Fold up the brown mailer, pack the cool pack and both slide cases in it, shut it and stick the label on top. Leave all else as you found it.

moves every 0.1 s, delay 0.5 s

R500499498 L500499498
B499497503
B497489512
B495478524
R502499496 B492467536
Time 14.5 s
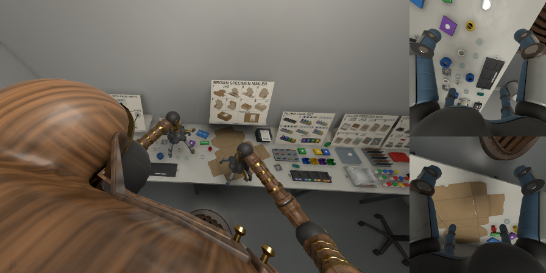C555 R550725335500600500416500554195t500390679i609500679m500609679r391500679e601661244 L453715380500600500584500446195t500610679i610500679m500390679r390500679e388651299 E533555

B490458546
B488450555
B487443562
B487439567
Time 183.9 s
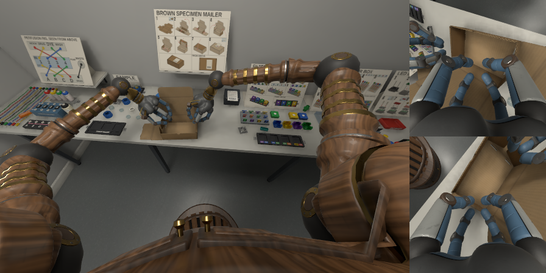C556 R483659391460592496507507600028t500476679i524500679m500524679r476500679e602561353 L439658390558581501455533417037t500528679i529500679m500472679r472500679e352604295 E492556

R489499501506484494500e472497507 L467504499494492502500t500503500i502500500m500497500r497500500e497495499
R488500500505483494500e471499507 L468506500495492502500e497495499
R487500501505483494500 L469508500495491502500t500502500i503500500m500498500r498500500
R484504502505482496500 L469512500494491501500i502500500r498500500
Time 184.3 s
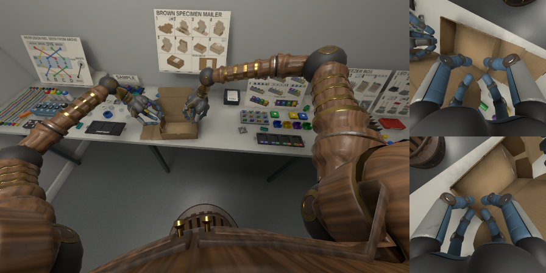C556 R479659392470595496481498598028t500476679i524500679m500524679r476500679e592558357 L423658390556583501465525410043t500531679i532500679m500469679r469500679e348601290 E492556

R482509503504482498500 L471516500494492501500t500502500i503500500m500497500r497500500
R485515502503483498500 L476520502495491502500t500502500
R491522501502486498500e479515503 L483523502494491502500
R497535500502492499500e484521502 L493525502494490501500e507506508
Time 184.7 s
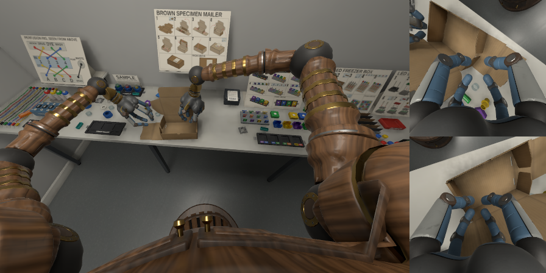C556 R474659392480598497456494590028t500476679i525500679m500524679r476500679e581556360 L408661390554584501476516404049t500535679i534500679m500466679r466500679e346599287 E492556

R500544499t500498500i501500500m500501500r498500500e488528501 L500522502495491501500
R501541498e491529500 L502513501497494501500
R502532498t500498500i502500500m500502500r498500500e494523499
R501522498e495517499
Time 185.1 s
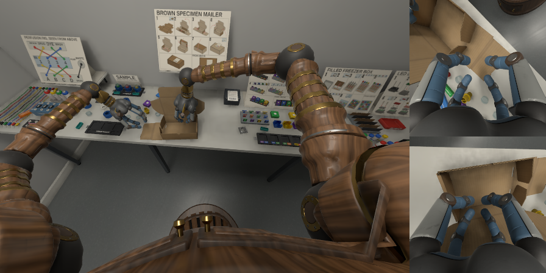C556 R467663394485599498434492574028t500476679i525500679m500524679r476500679e571560362 L395668391553585501489508401054t500537679i537500679m500463679r463500679e346601286 E492556

R501515499e493513500
R501512499e496511499
R501515499e496513499
R501515500t500498502r498499502e497512499
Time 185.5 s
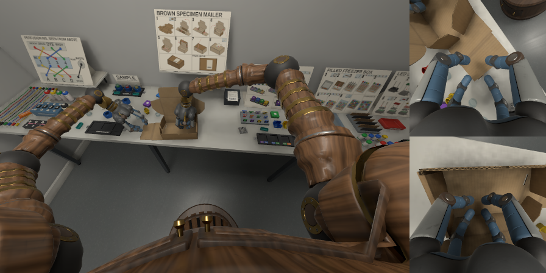C556 R465680394487599498428492569030t500475679i525500679m500525679r475500679e566569362 L393677392553585500501500400055t500537679i537500679m500462679r462500679e348603287 E492556

Rt500497503e499511499
Rt500498502i496500498m500496498r500498501
Rt500501500i491500496m500492496r504498499
Rt500502499i490500495m500491495r506498497
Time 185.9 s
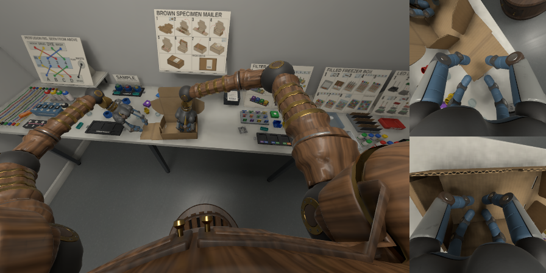C556 R465686395487599499429491570031t500475677i527500679m500526679r475501678e564573363 L393677392553585501502500400055t500537679i537500679m500462679r462500679e348603288 E492556

Ri494500497m500494497r504498498
Rt500501501i496500498m500495498r503499499 L500498500
Rt500502501i494500497m500494497r505499498
Rt500502501i493500497m500493497r506499498
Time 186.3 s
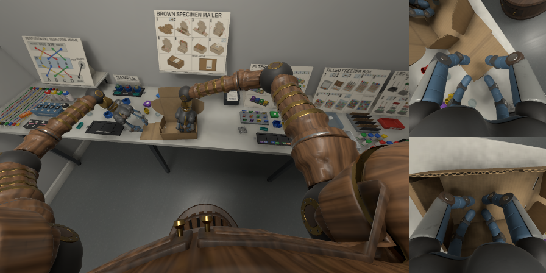C556 R465686395488599498429493570029t500477677i526500679m500525679r476502677e563573364 L393677393553585501502500400055t500537679i537500679m500462679r462500679e348603289 E492556

Rt500499502i496500498m500496498r503500499 L500499499
Rt500495504i501500501m500501501r499500502
Rt500492506i506500503m500506503r494500504
R500508499t500490507i508500504m500508504r492500505 L502503498
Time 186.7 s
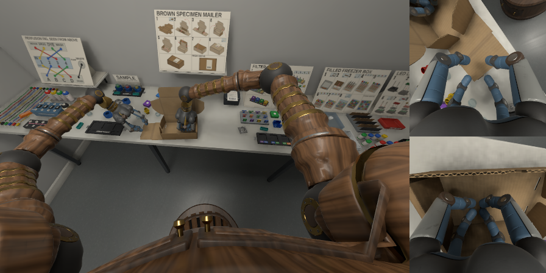C556 R466687395488599498429493570015t500481673i517500674m500517674r483501673e563574363 L393677393553585501502500400055t500537679i537500679m500462679r462500679e348603289 E492556

R500510499t500489507i508500504m500508504r490500505 L503508496500499500500
R500511499i508500504m500508504r490500506 L503512495
R500513499t500489507m500508504r489500506 L503513495500499499500
Rt500489507i508500504m500508504 L505510497500499499500
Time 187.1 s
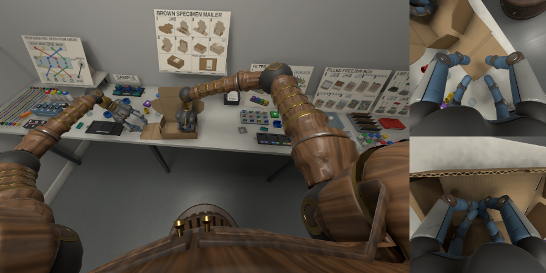C556 R466688395487599498429492570006t500487670i513500673m500513672r487500671e564574363 L393677392553585501502500400055t500537679i537500679m500462679r462500679e348603288 E492556

Rt500488507m500509504r489500506 L509505499500499500500
Ri508500504r488500506 L512501500
Ri508500504 L514500500
L514498500
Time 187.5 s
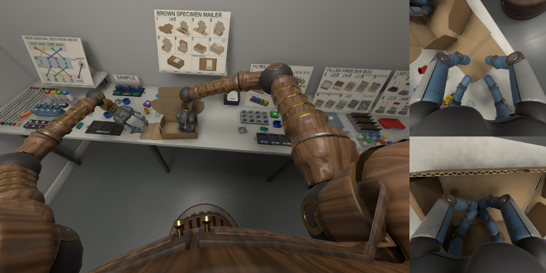C556 R465688395487599499429491569010t500486671i516500674m500516674r487500672e564574363 L393680391553585501503500400055t500537679i537500679m500462679r462500679e348605287 E492556

Rt500490506i506501503m500505503r490501505 L511495500r505501500
Rt500491506i505501503m500504503r492501505 L509492500r510501499e500497503
Ri504501502 L508489500r514501498
Rt500492506i503501502m500503502r493501504 L508484500r518501496
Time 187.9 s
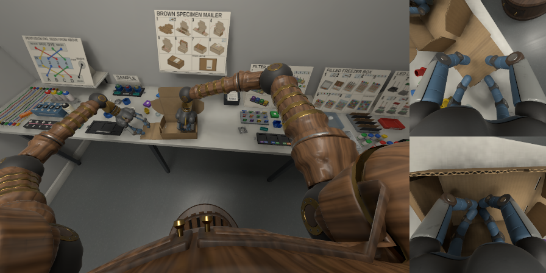C556 R465687396487599499429491569012t500485671i517500674m500517674r486499672e564574363 L395682391552585502504500400055t500537679i537500679m500462679r460500679e348607287 E492556

L509481500r521501495
L513480500r524501493
L518482500r525501492
Rt500491506i504501502 L518489500r525501492
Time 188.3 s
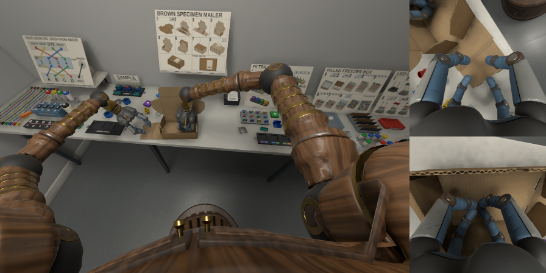C556 R465687396487599499428491569013t500485672i518499675m500518674r486499672e564574363 L398680391551586502504500400055t500537679i537500679m500462679r451500682e348606287 E492556

Rr492501505 Lr521501493
Rm499504503
R501514498 Lr500501501
Ri505500503 Lr495500503
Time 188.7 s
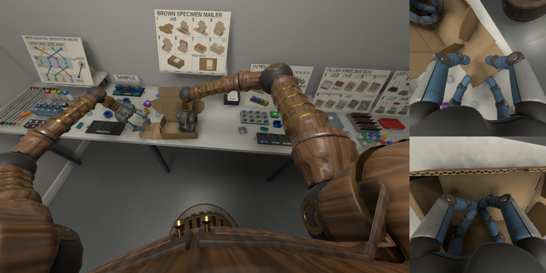C556 R466687396487599499428491569013t500485672i518499675m500518674r486499672e564574363 L399672391551586502504500400055t500537679i537500679m500462679r452500682e346602287 E492556

Lr488499505
Lm500501500r488499505
Rt500490506r491501505 L495496500499498500500t500503500i503500500m500497500r486500503
L486491499497496500500t500501500i500500499m500501500r494500501e497491500
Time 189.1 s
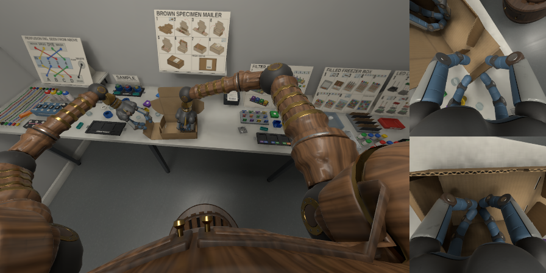C556 R465687395487599499429491569013t500485672i518500675m501518675r486499672e564574363 L403669391552585502504500400055t500537679i537500679m500462679r479500672e346602288 E492556

L481494499495492500500t500505500i505500500m500495500r492500500e496491499
L481502499493488500500t500501500i501500500m500499500r498500500e498496499
L483509499491485501500t500505500i506500500m500494500r494500500
Rt500491506 L486511499490485501500t500502500i502500500m500498500r498500500
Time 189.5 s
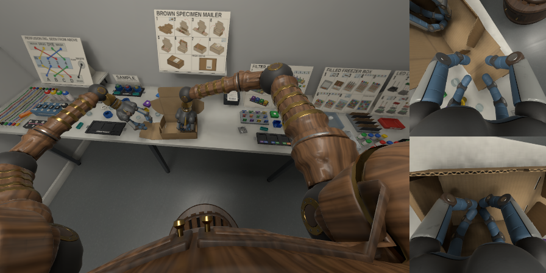C556 R465687395487599499429491569013t500485672i518500675m501518675r486499672e564574363 L403670391553585502504500400055t500537679i537500679m500462679r469500678e346603287 E492556

Rr492501505 L491511499491485501500t500505500i506500500m500494500r494500500
L496510499491485501500t500503500i503500500m500497500r497500500
L500510498491485501500t500505500i506500500m500494500r494500500
L502509498491485501500i503500500m500497500r497500500e501500502
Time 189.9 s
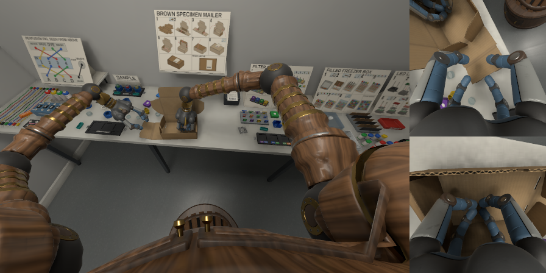C556 R465687396487599499429491569013t500485672i518499675m500518675r486499672e564574363 L396669390553585502515493401062t500541679i540500679m500460679r460500679e345600286 E492556

L502509499491485501500t500505500i505500500m500495500r495500500e501499502
L503509499491485500500t500507500i507500500m500493500r493500500e502501503
L504512499493487500500e503504503
L505515500495491501500t500503500
